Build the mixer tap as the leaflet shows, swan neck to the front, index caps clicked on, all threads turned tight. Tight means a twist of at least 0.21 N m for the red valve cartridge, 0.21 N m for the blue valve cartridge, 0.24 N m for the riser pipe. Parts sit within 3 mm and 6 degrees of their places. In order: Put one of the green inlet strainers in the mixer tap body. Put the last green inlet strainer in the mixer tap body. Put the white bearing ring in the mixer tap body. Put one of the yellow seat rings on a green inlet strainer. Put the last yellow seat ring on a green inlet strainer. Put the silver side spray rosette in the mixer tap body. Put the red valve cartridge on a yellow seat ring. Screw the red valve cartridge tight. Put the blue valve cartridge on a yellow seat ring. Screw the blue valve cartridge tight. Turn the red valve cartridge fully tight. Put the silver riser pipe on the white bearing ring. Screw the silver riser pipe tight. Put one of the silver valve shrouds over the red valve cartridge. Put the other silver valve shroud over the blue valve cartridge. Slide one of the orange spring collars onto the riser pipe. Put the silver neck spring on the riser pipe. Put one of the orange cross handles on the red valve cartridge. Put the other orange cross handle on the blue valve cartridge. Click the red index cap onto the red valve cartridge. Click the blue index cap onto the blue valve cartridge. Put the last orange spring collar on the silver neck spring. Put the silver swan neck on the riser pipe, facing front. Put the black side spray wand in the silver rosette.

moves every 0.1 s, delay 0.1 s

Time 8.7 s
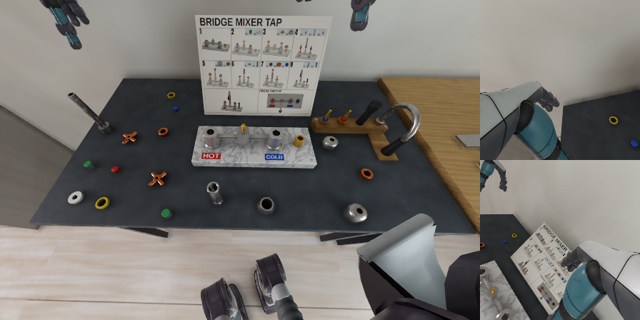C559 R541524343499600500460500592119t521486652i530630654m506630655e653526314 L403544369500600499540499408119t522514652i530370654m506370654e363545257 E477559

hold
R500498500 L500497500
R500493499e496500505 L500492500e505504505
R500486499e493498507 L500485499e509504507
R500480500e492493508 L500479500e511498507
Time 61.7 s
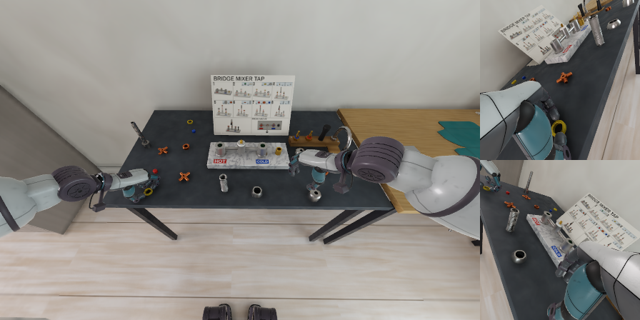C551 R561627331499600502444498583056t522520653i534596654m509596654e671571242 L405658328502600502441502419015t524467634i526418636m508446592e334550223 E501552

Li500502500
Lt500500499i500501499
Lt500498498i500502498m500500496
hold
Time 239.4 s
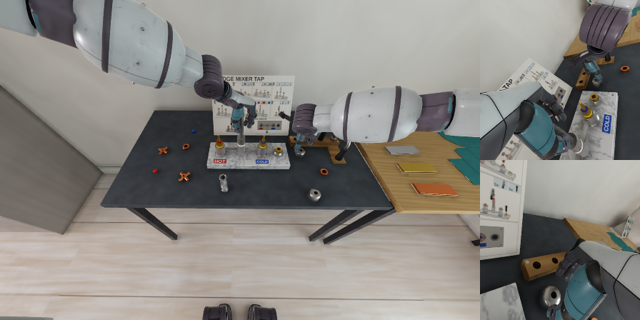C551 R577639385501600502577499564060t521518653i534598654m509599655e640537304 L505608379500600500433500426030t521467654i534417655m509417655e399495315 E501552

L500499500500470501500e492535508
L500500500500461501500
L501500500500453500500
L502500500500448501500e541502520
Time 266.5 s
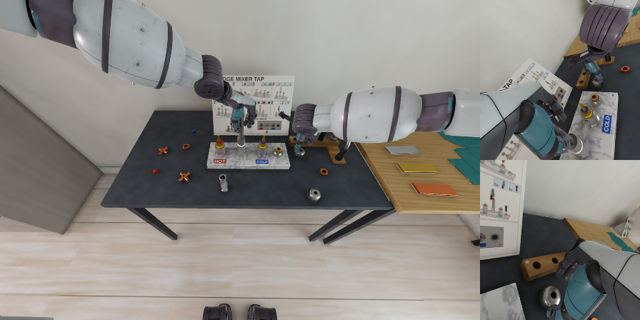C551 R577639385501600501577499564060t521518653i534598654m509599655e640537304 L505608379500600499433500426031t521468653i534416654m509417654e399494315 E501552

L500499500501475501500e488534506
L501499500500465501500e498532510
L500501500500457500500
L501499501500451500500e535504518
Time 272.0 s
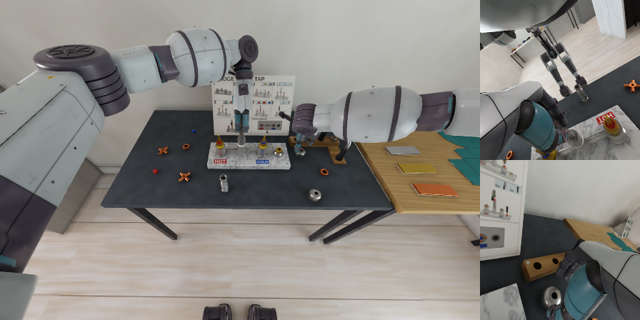C551 R578639385501600501577498564060t521518653i534598654m509599655e641537304 L504608380501600500499500600005t524454653i533431654m508427653e428539333 E501552

L506499496500515501500t499500500i499500500m500499500e516484502
L505499496t499501500i499500500
Lt498501500i499500500m500498500
Li500500499
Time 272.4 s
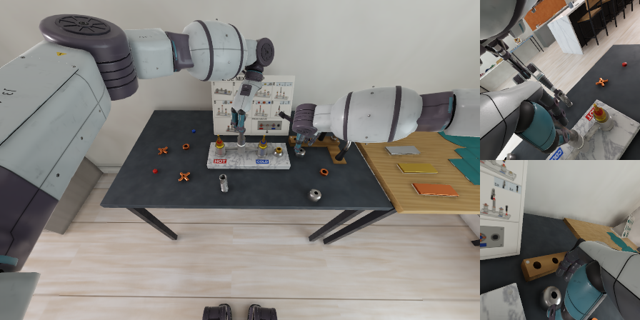C551 R577639385501600501577499564060t521518653i534598654m509599655e641537304 L504608380500600500530500595008t526456653i534429654m508426653e436531334 E501552

Lt498501499i500498499m500497500
Lt498506499i500493499m500493500
Lt497507499i499493499m501494501
Lt496507500i499493500
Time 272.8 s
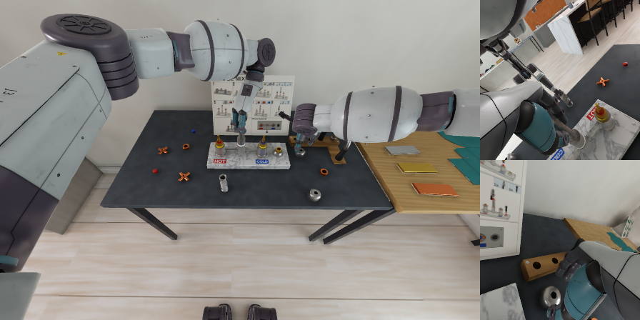C551 R577639385501600502577498564060t521518653i534598654m509599655e640537304 L505608379500600500531500595016t524460653i534424654m508423653e436531335 E501552

L500500500500497500500t498504501m501498501
L500500500500479500500t499503501i500497501m500498501
L499500501500458500500e472506496
L498500501499447499500m500499500e458504492
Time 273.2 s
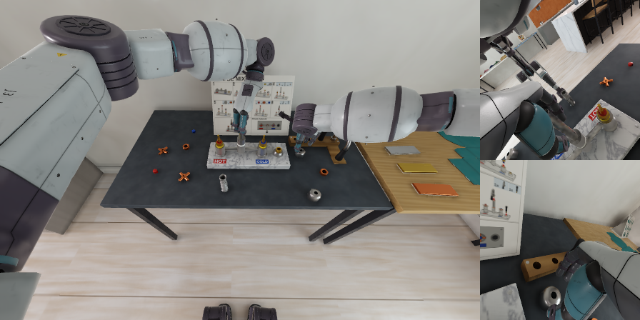C551 R577639385501600502577499564060t521518653i534598654m509599655e640537304 L505608379500600500519500598029t521467653i533417654m509418654e434532334 E501552

L498499500499444499500
L499499499499443499500e443500484
L499499499500443498500e441494481
L500498500500443498500e441488477
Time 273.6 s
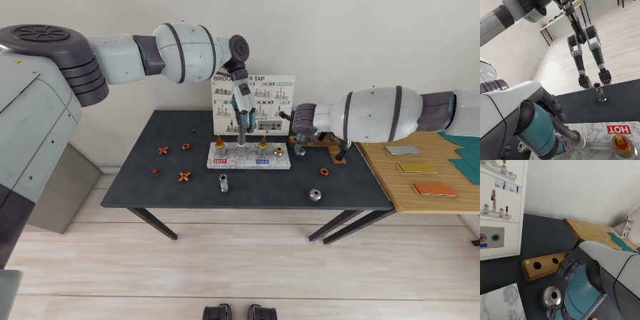C551 R577639385501600501577498564060t521518653i534598654m509599655e641537304 L505608379498600500443499582031t521467653i533416655m509417654e416533330 E501552

L500499499500444497500
L500499499500449497500e457476477
L500498499501455497500
L501498499501461498500
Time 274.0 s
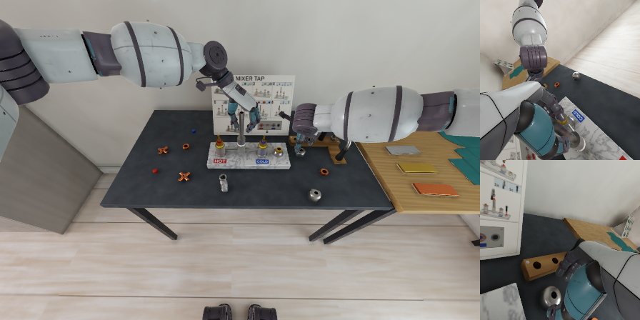C551 R577639385501600502577498564060t521518653i534598654m509599655e641537304 L505608380498600500401498517031t521467653i533416655m509417654e396525321 E501552

L501500498500468498500e494460489
L501500499501473499500
L501500499501476500500
L502501498500477500500
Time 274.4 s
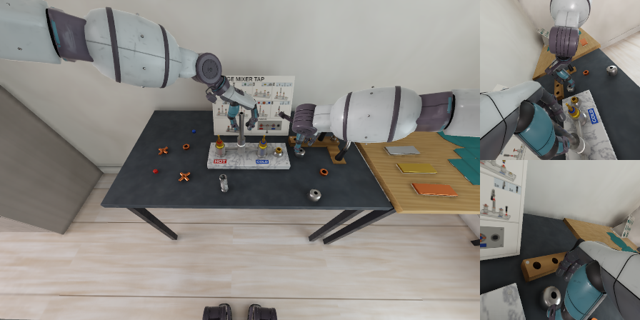C551 R577639385501600502577498564060t521518653i534598654m509599655e640537304 L505608380500600499404500472031t521467653i533416655m509417654e394508316 E501552

L502500499500479499500e545433493
L501500499501483500500e553435492
L499499500501487501500e542455493
L499499500500489501500e524475495
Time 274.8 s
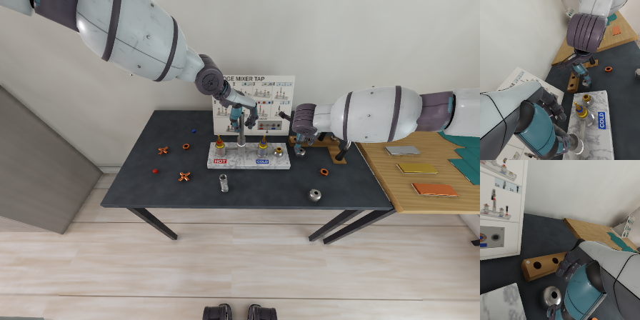C551 R577639385501600501577499564060t521518653i534598654m509599655e641537304 L506608379500600500419500441031t521467653i533416655m509417654e410484314 E501552

L498501500500489500500e508492498
L498501500500489500500
L500500501500489500500
L500499501500489500500
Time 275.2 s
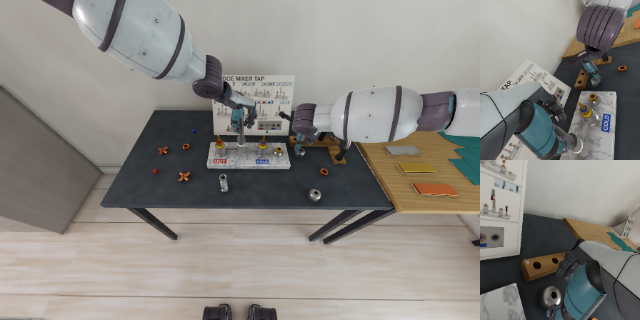C551 R577639385501600501577499564060t521518653i534598654m509599655e641537304 L505608379500600500430500429031t521467653i533416655m509417654e414479313 E501552

L500499500500489500500
L500499500501489500500
L501500500500487500500
L500501500500475501500e499512506
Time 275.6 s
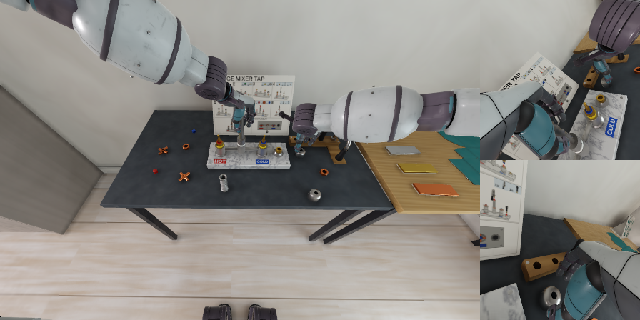C551 R577639385501600502577498564060t521518653i534598654m509599655e641537304 L505607379500600500441500419031t521467653i533416655m509417654e408485314 E501552

L500500500500462501500e512510510
L501500500500452500500e527505513
L502500500500447500500e542500515
L502501499500445501500
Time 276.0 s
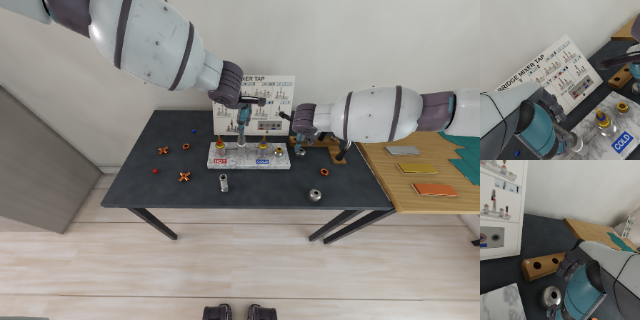C551 R578639385501600502577498564060t521518653i534598654m509599655e641537304 L505607380501600499490500401031t521467653i533416655m509417654e412489318 E501552

L501501499500444502500t500499500e557502516
L501501500499444502500e548519519
L501501500499444502500t500494499i500503500m500502500e531541522
L499502499498458502500t500498500i500502500e519541518
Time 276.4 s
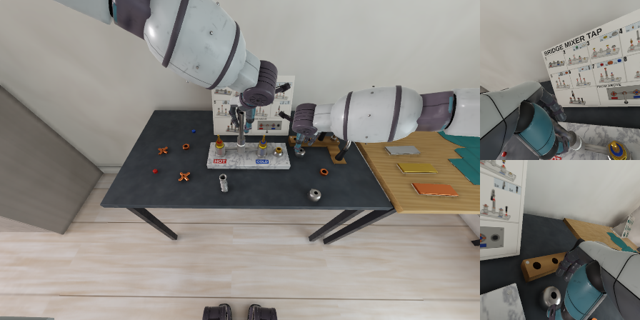C551 R577639385501600502577498564060t521518653i534598654m509599655e640537304 L505607380502600501565499424030t521467653i533416655m509417654e430493325 E501552

L499502499499480502500t500497500
Lt501492498i500504499m500504499
Lt500498500i500502500m500501500
Lt501492498i500505499m500504499
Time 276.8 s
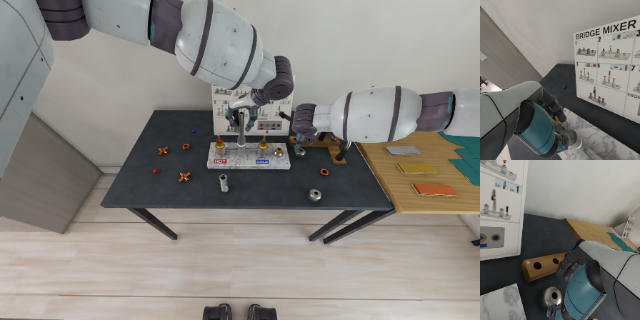C551 R577639385501600501577499564060t521518653i534598654m509599655e641537304 L505608379500600500589500454023t522462653i533419655m509419654e434503329 E501552

Lt499501501i500501500m500502500
Lt499499501i500504501m500504501
Lt499500502i500503501m500498501
Lt500497500i500504500m500498500
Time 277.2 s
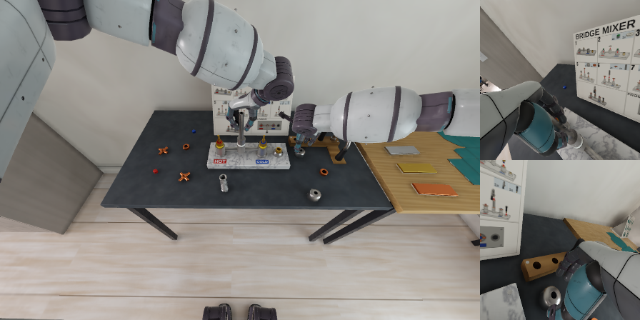C551 R577639385501600502577498564060t521518653i534598654m509599655e640537304 L505608379500600500589500454017t522459653i534422654m509422654e434503329 E501552

Lt500495500i500506500
Lt500494500i500504500
Li500501499
Lt500497499i499505499m500501500
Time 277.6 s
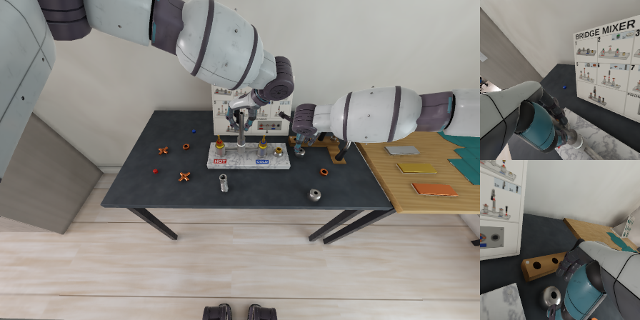C551 R577639385501600502577498564060t521518653i534598654m509599655e640537304 L505608380500600500589500454012t521455654i534426656m509420654e434503329 E501552

Lt502486495i498511497m500507498
Lt503476490i497516495m499512496
Lt502479492i498514495m500509496
Lt502479491
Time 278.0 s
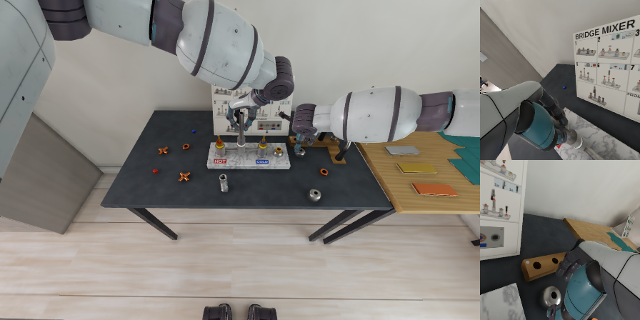C551 R577639385501600501577499564060t521518653i534598654m509599655e640537304 L505608380500600500589500454007t522453653i534428655m509423654e435503329 E501552

Lt503476490i497513495m500510496
Lt504474489i496513495m499512495
Lt504473488m499513495
Lt504472487i497514494m499514494
L499499500500512500500t504472488
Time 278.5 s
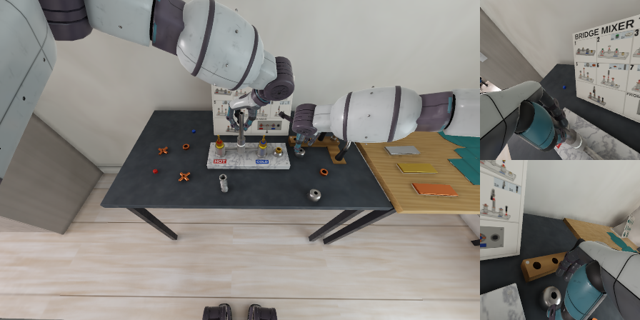C551 R577639385501600501577499564060t521518653i534598654m509599655e640537304 L505608380500600500589500454005t521452652i534431654m508423654e435503329 E501552

L499499500500530500500
L498499500500543500500e463488489
L498499501500548499500i497510496
L498498502500548499500e453493485
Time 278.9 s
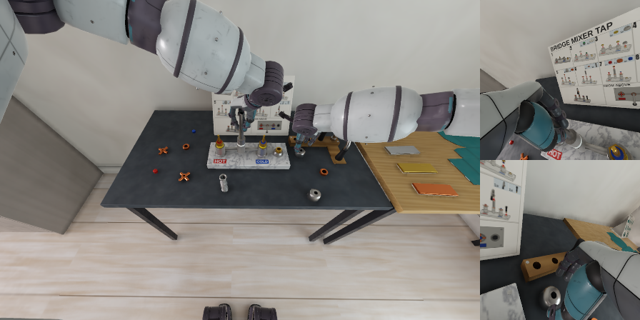C551 R577639385501600502577498564060t521518653i534598654m509599655e640537304 L505608379499600500559500419003t521451652i534434653m507423653e427500327 E501552

L499498503500548499500e453496484
L500498503501549499500e454499483
L500498504501549498500e456500482
L501498504500545498500e464500484
